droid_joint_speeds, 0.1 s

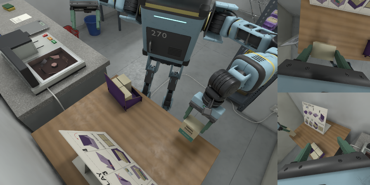R joints 142 79 -89 127 -85 68 29, 434 -293 1287, 71 33 -62, 42 -91 0, 87. L joints 121 45 -105 91 -85 70 19, 576 246 1066, 27 -13 -96, -45 -89 -1, 74. Torso joints 482. Base. Camera 942 124 1644, -58 -20 -79, -36 93 3

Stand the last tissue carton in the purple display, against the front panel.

[0.00, 0.00, 0.00, 0.00, 0.00, 0.00, 0.00, 0.21, -0.07, -0.01, 0.13, 0.07, 0.15, -0.02, -0.65, 0.34, 0.000, 0.000, 0.000, 0.00]
